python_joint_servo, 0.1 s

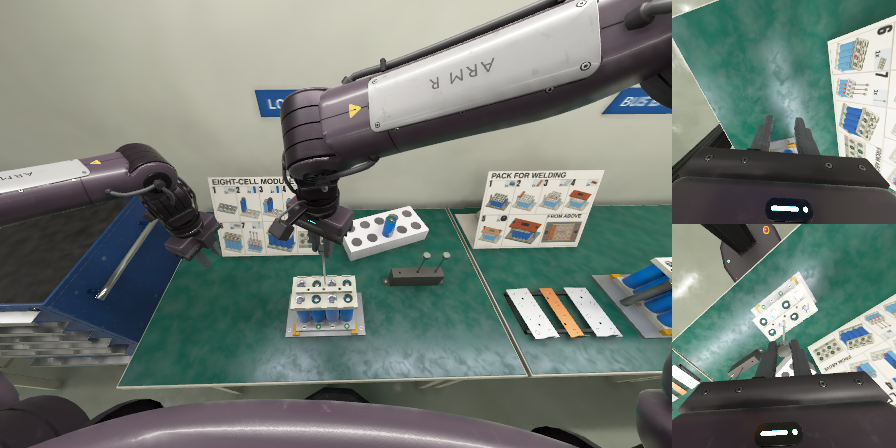R joints 135 2 -117 103 -54 39 -141, 405 50 351, 0 0 -100, 45 89 0, 19. L joints 120 64 -132 106 -73 8 22, 446 358 226, 0 0 -100, 96 -27 0, 31. Torso joints 879. Base. Camera 134 8 738, 66 3 -75, 5 -100 0
right.servo_j([2.358, 0.027, -2.046, 1.790, -0.951, 0.676, -2.461])
right.gripper.move(0.019)
left.servo_j([2.100, 1.124, -2.303, 1.844, -1.272, 0.145, 0.385])
left.gripper.move(0.031)
torso.move(0.879)
base.move(0.000, 0.000, 0.000)

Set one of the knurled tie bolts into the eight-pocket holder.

right.servo_j([2.337, 0.018, -2.055, 1.794, -0.941, 0.648, -2.455])
right.gripper.move(0.000)
left.servo_j([2.100, 1.125, -2.303, 1.845, -1.272, 0.145, 0.385])
